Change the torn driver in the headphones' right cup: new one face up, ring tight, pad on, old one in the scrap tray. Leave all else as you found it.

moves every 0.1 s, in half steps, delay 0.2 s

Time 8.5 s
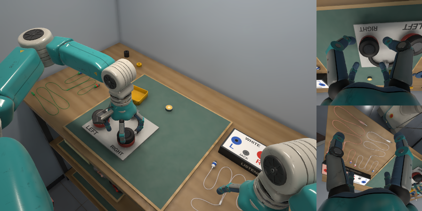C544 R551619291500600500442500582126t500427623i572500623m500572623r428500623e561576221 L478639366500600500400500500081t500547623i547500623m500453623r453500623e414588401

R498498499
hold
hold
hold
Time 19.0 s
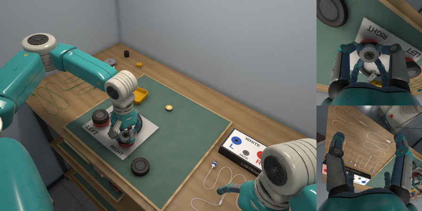C544 R551619291500600500442500582126t500427623i572500623m500572623r428500623e562576220 L479648367500600500416500446039t500526622i526500622m500473622r473500622e414592401

L500494500501392498500
L500496500500392500500
L500496500500392500500
L500494500500392500500
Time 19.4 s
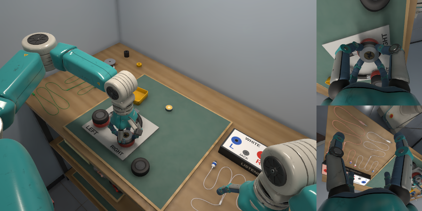C544 R551620290500600500442500582126t500427623i572500623m500572623r428500623e562577221 L479648367500600500491500400039t500526622i526500622m500473622r473500622e415591401

L499496502500392500500
L499496502501392498500
L499494502501392498500e498492499
L499496502500392500500
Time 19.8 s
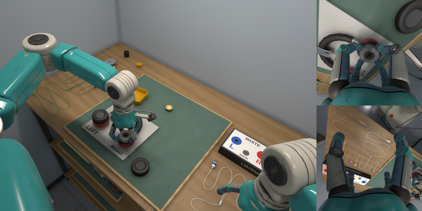C544 R551619290500600500442500582126t500427623i572500623m500572623r428500623e562577221 L479648367500600500567500425039t500526622i526500622m500473622r473500622e415592401

L499496502500392500500
L497494501500392500500
L497496501500392500500
L497496501502392501500
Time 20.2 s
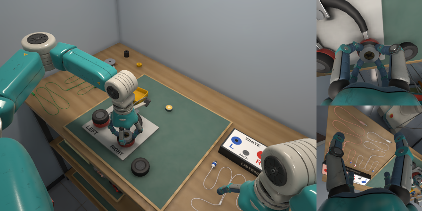C544 R551619290500600500442500582126t500427623i572500623m500572623r428500623e562576220 L479648367500600500599500487039t500526622i526500622m500473622r473500622e414591401

L497494501502392501500e500492500
L497496501500392500500
L497496501500392500500
L497494501500392500500
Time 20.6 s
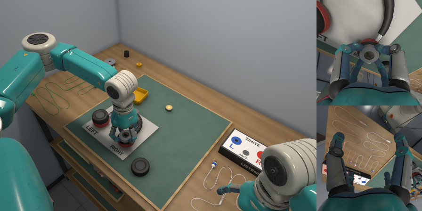C544 R551619290500600500442500582126t500427623i572500623m500572623r428500623e562576220 L479648367500600500577500563039t500526622i526500622m500473622r473500622e414591401

L498496499500392500500
L496496498502392501500
L496494498502392501500e503492499
L498496499500400500500t500485493i478500490m499523489r523500489
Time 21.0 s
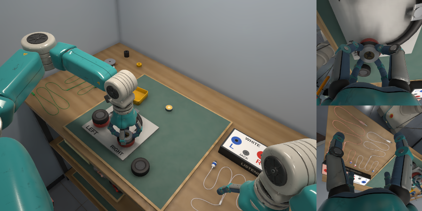C544 R551619290500600500442500582126t500427623i572500623m500572623r428500623e562576220 L479648367500600500507500600039t500526622i526500622m500473622r473500622e414591401

L498496499500438500500t500495498i492500497m500508497r508500497
L498496499500478500500t500501500i501500500m500499500r499500500
L498496499t500502500i502500500m500498500r498500500
Lt500503500i503500500m500497500r497500500
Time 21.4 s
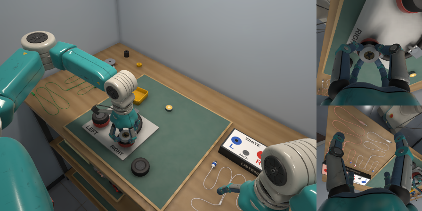C544 R551619290500600500442500582126t500427623i572500623m500572623r428500623e561576220 L479648367500600500435500576040t500526622i526500622m500473623r473500622e414590401

Lt500503500i503500500m500497500r497500500
hold
Lt500502500i503500500m500498500r498500500
L498496499500508500500t500502500m500498500r498500500
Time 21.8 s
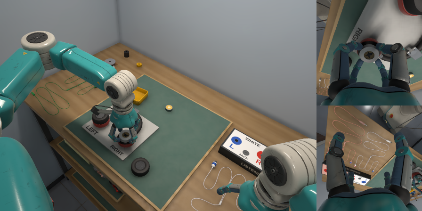C544 R551619290500600500442500582126t500427623i572500623m500572623r428500623e561576220 L479648367500600500434500575047t500530622i530500622m500469623r470500623e414590401

L498496499500546500500t500502500
L498498499500586500500t500502501i502500501
L498498499500604500500
L500498500500608500500m500499500r499500500
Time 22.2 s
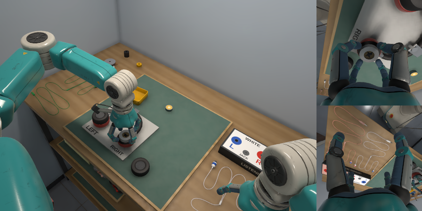C544 R551619290500600500442500582126t500427623i572500623m500572623r428500623e561576220 L479647367500600500446500584052t500532622i532500622m500467623r467500623e414590401

L500498500500610500500
L498498499500608500500e500494500
L498496499500608500500
L498496499500610500500
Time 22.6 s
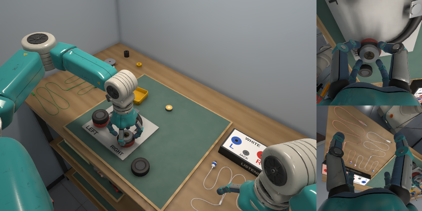C544 R551619290500600500442500582126t500427623i572500623m500572623r428500623e561576220 L479648368500600500523500597054t500534623i534500623m500466623r467500623e414591401

L500498500500608500500
L501498498498608499500
L499496497498610499500
L498496499500608500500
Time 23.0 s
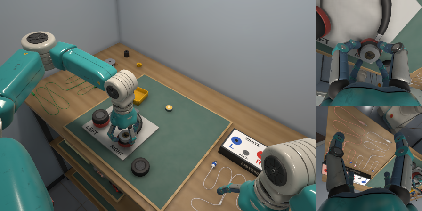C544 R551619290500600500442500582126t500427623i572500623m500572623r428500623e562576220 L479648368500600500581500558054t500534623i534500623m500466623r466500623e414591401

L498498499501608498500
L499498497500608500500e503496499
L498498499500610500500
L498496499500608500500
